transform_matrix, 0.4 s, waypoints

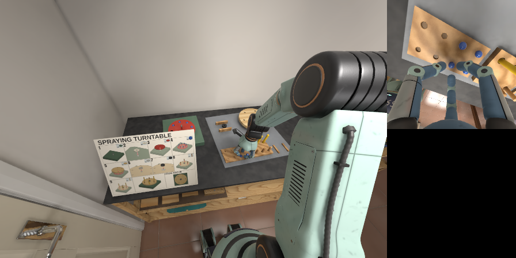R 395 -133 49, 0 -1 -100, 0 -100 1, 24, tips 0 -21 147, 17 10 146, -17 10 146. Base. Camera 51 199 692, 66 -10 -74, -14 -99 0
matrix: 1.000 0.001 0.004 0.395 0.001 -1.000 -0.007 -0.133 0.004 0.007 -1.000 0.049; gripper: 0.024; thumb: 0.000 -0.021 0.147; index: 0.017 0.010 0.146; middle: -0.017 0.010 0.146
base: 0.000 0.000 0.000

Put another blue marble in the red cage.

matrix: 1.000 0.002 0.008 0.395 0.002 -1.000 -0.008 -0.133 0.008 0.008 -1.000 0.029; middle: -0.018 0.010 0.146
